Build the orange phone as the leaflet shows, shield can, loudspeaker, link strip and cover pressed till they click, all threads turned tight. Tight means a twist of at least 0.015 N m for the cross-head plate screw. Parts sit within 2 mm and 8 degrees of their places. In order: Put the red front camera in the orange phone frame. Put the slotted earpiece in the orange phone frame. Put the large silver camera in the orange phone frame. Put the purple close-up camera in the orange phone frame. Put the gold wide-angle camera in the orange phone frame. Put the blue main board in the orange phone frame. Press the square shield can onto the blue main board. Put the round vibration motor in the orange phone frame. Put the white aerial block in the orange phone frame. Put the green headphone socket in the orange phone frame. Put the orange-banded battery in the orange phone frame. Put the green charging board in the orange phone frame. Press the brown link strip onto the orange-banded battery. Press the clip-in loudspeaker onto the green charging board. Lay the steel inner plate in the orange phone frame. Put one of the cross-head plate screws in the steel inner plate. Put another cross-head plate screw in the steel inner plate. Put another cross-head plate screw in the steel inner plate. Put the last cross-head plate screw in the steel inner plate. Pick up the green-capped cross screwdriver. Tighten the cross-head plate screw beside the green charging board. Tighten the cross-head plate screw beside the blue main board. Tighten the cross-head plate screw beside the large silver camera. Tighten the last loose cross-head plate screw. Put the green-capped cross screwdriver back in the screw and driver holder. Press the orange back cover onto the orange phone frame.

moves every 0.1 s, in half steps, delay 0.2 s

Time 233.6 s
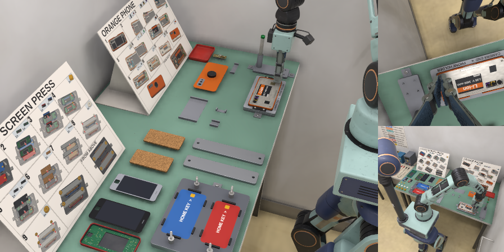C539 R579719582500600499465499406003e614584534

R500500500
R500496500
hold
hold
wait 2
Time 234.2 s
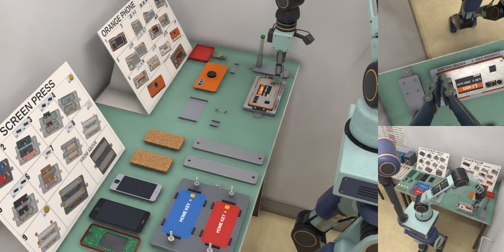C539 R579718582500600499465499406003e614584534

R500502500
R500504500
R500504500
hold
R500502500
hold
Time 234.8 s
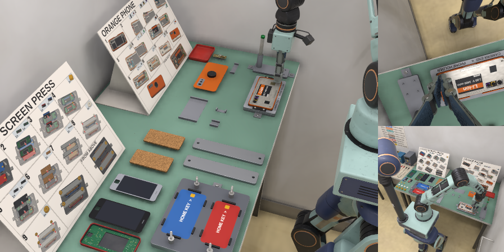C539 R579719582500600499465499406003e614584534

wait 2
R500500500
hold
R500500500500500500510
R500500500500500500503
hold
R500494502
R500490502
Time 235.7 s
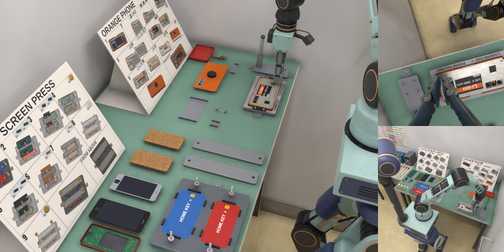C539 R579719582500600499465499406008e614584534

R500490500
R500496498500500500492
R500504500
R500510500
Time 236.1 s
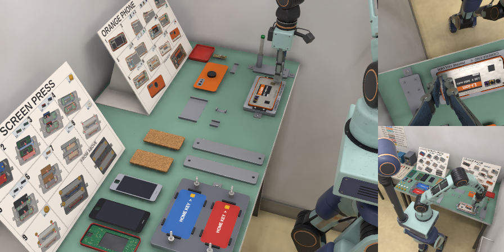C539 R579717582500600499465499406006e615584534

R500510500
R500508500
hold
hold
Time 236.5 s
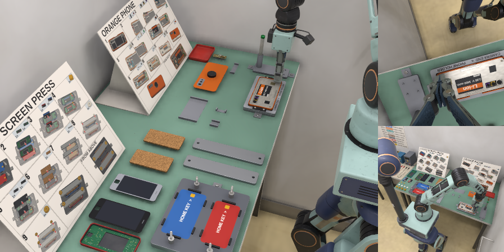C539 R579719582500600499465499406000e614584534

R500484504500500500532
R499466514
R498454548
R497456584502500502500
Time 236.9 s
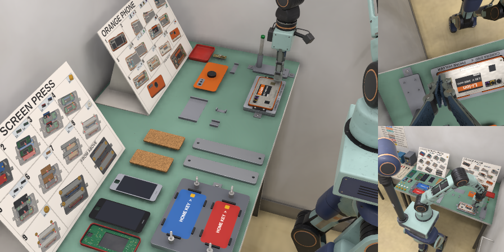C539 R579716583500600499465499406005e614584534

R495470604e513538535
R491484602502500502500
R476496568502500502500
R459498534
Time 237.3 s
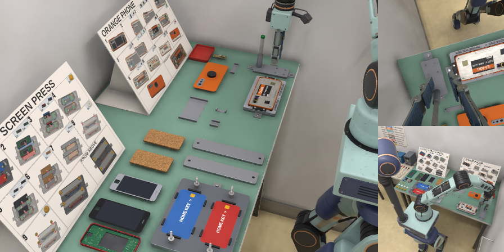C539 R578708601498600499465499406038e616587537

R454500516
R463500513
R475500510
R481500506
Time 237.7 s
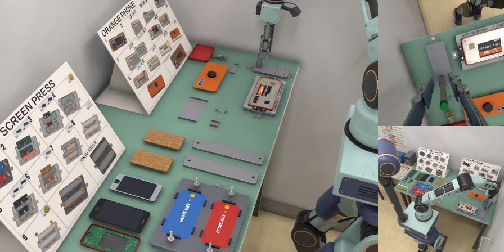C539 R570708609498600500465499406038e612595543

hold
R496500502
hold
hold
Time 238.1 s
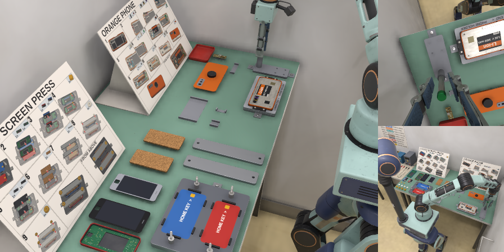C539 R567708610498600500465499406038e610597544

R500500500500500500462
hold
hold
hold
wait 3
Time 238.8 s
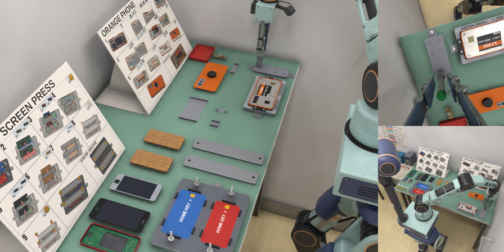C539 R567708610498600500465499406027e610597544

hold
hold
hold
hold
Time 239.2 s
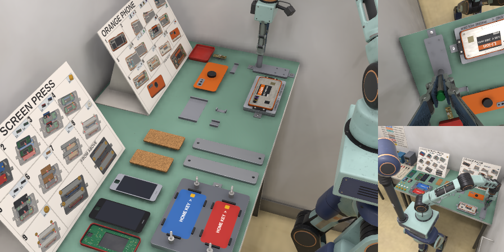C539 R567708610498600500465499406011e610597544

hold
R500484500
R500464500
R500436500
R503424492
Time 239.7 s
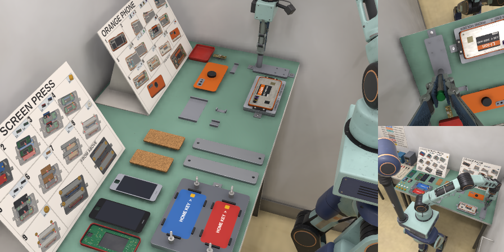C539 R567705610498600500465499406011e610596544

R518448453500498500500
R536488413500496500500
R543514395498494500500
R541522401
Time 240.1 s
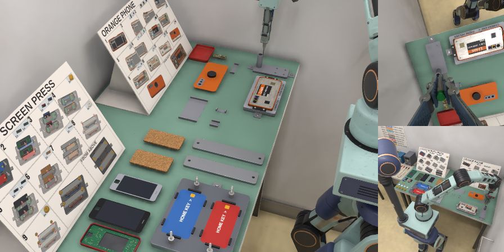C539 R569694606498600501466500406011e612588537

R533532423496496498500
R521534450e511490489
R510530475
R505522492
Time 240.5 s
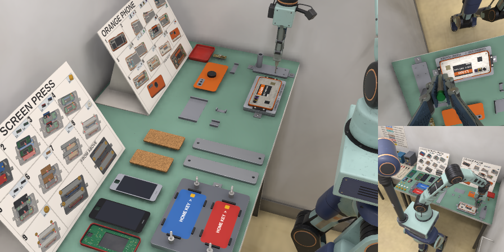C539 R577699584498600500470500405011e617576525

R500512498500498500500
hold
R500500500
hold
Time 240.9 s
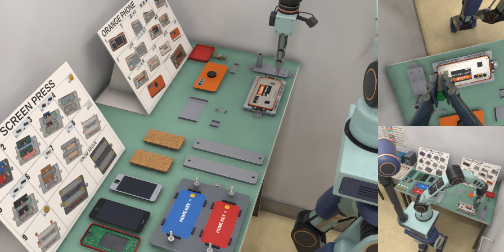C539 R578703582499600500470500405011e617577526

R502500500
R508500499
R514500497
R512500497
hold
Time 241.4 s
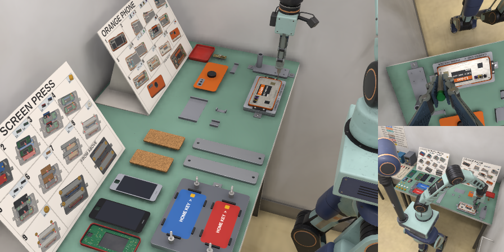C539 R579703582499600500470500404011e618577526

hold
hold
hold
R498500500502500498500
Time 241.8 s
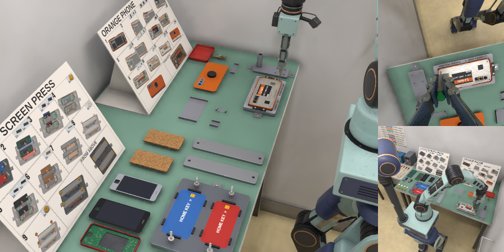C539 R580703582499600500470500405011e618577526

hold
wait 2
R500502500
R500506500
R500508500
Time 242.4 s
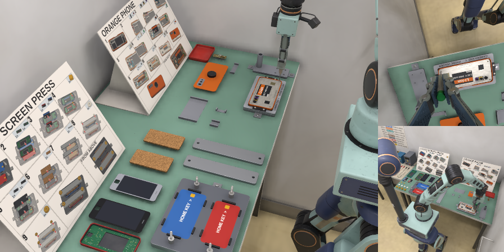C539 R580703582500600501470501405011e618576525

R500508500500508500500
R500508500500544500500
R500508500500582502500
R500508500500598500500
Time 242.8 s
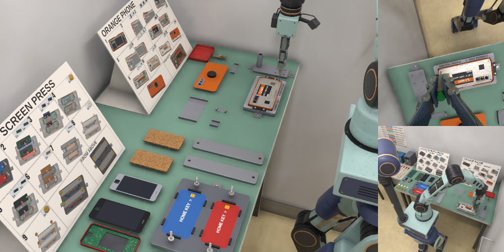C539 R580704582500600501468501405011e617577526

R500508500502606500500
R500508500502606500500
R500508500500604502500e476500494
R500508502500604502500e478502494
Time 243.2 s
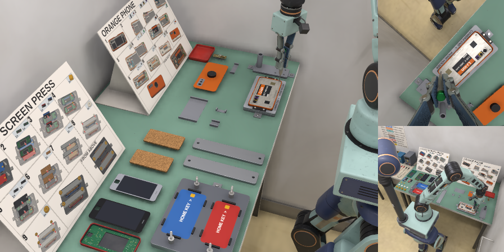C539 R580704582500600501415500447011e611575524

R498508500502604502500e473500492
R498508500502604500500e471500491
R498508502502604500500
R500504502502606502500
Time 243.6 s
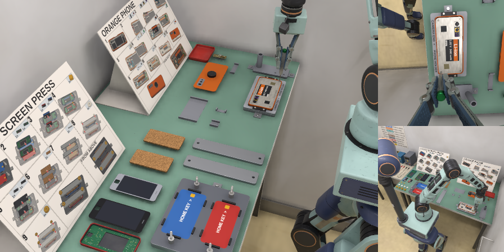C539 R581705582499600501403499523011e606575522

R500504500502602502500
R498504502502604500500
R498504502502602500500
R498504502502606502500
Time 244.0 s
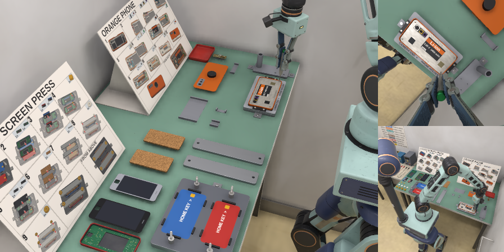C539 R581705582499600500448499585011e600575519

R498504502502598502500
R496504502502560500500
R496504502502522500500
R498504502
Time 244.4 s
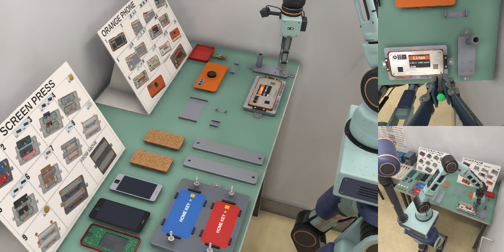C539 R581705582499600500520500598011e593576517

hold
hold
R498498502
R498494502502492500500
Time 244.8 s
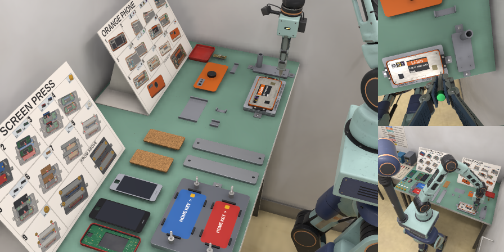C539 R581705581500600500530500595011e592576517

R498494502502456500500e522494504
R498496502500416500500
R502498502498398500500
R500498500498396500500
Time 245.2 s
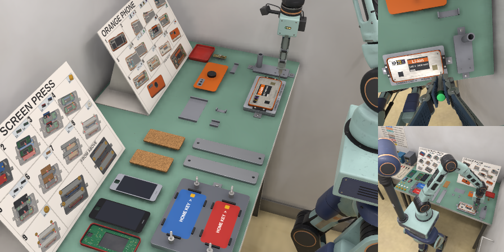C539 R580704582500600501516499599011e594575517

R500500500500396500500
R500500500500398500500
R500500500500398498500
R500500500498396498500
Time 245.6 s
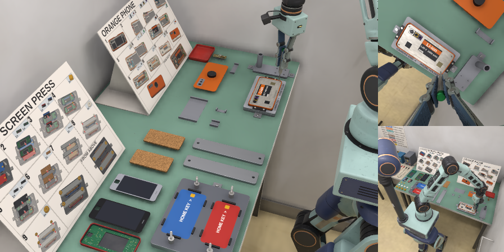C539 R580704582499600501441499581011e600575519

R500500500498396498500e531502513
R500500500498396500500
R500500500500398500500
R498500500500398500500
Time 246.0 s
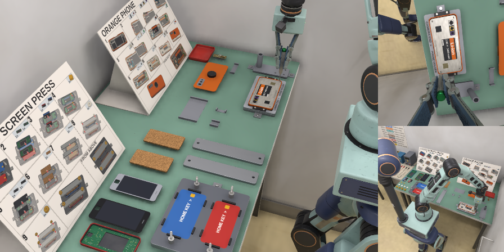C539 R580704582500600501401500514011e606575521

R498500500500398500500
R500500500498394498500
R500500498498396498500e533506513
R498500498500404500500
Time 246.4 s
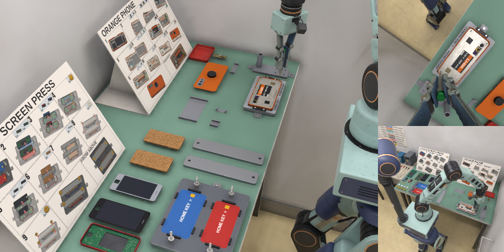C539 R580704582499600501420500440011e612575523

R500500500500440500500
R500500500500480500500
hold
R500500500500500500500
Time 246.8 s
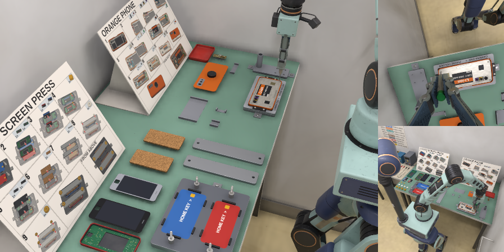C539 R580704582499600501474501404011e617576525

hold
hold
R500500498
hold
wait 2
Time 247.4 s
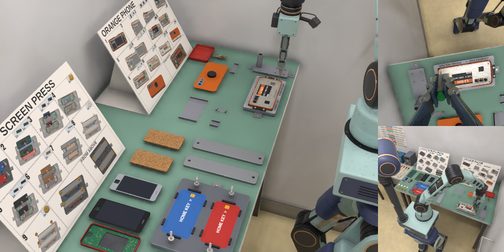C539 R580704582499600501475501403011e618576525

R500502500
R500506500
R500508500
R502506500500508500500
R500504500500544500500
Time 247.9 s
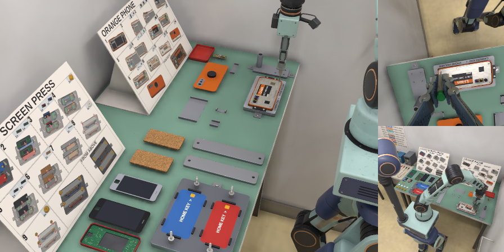C539 R580704582499600501475501403011e617577526

R500504500502582500500
R500506500502598500500
R502506500500604502500
R502506502500604502500
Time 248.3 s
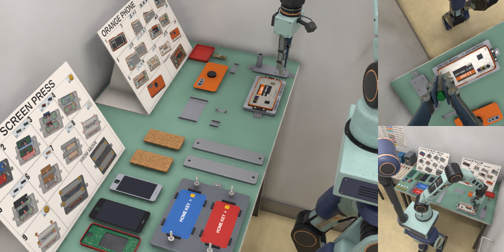C539 R580705582499600501438501422011e614576525

R500506500500606500500e474498494
R500506500502604500500
R500506500502598500500
R500506500500560500500
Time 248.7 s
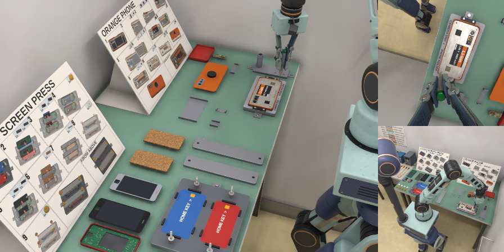C539 R580705582499600501401500489011e609575523

hold
hold
hold
R500504500500544500500
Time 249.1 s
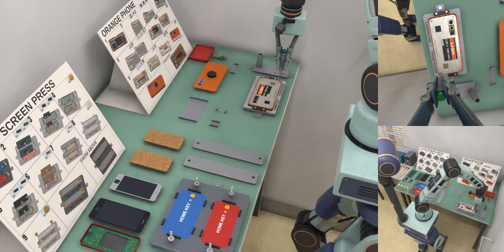C539 R581705582500600501403499525011e605575521

R502504500502588502500
R502504500502602502500
R500504500500604500500
R500504500500606500500
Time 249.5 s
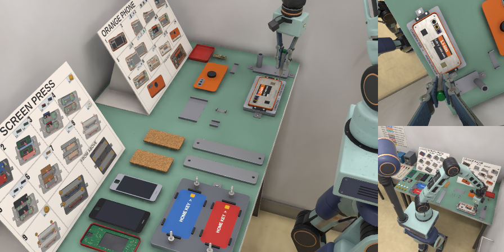C539 R581705582499600501421498562011e602575520

R500506500502604500500e475502490
R500506498502606500500
R500504500500598500500
R500498500500560500500
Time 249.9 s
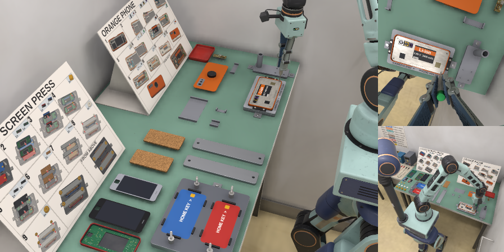C539 R581705581499600501488499599011e597575518

R500494500500516500500
R500494500500460500500
R500496502500418498500
R500498502500400498500
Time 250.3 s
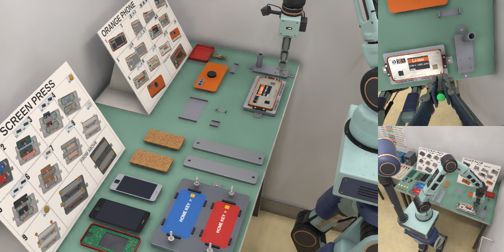C539 R581704581499600501519499598011e593575517

R500500500500394500500
R500500500500396500500
R500500500500396498500e533500513
R500500500498398498500
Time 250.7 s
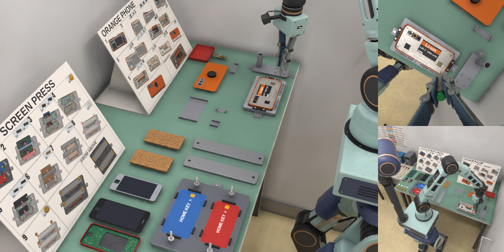C539 R581704582499600501445498584011e598574518

R500500502498398500500
R498500500498394500500
R498500500500396498500
R500500500500396498500
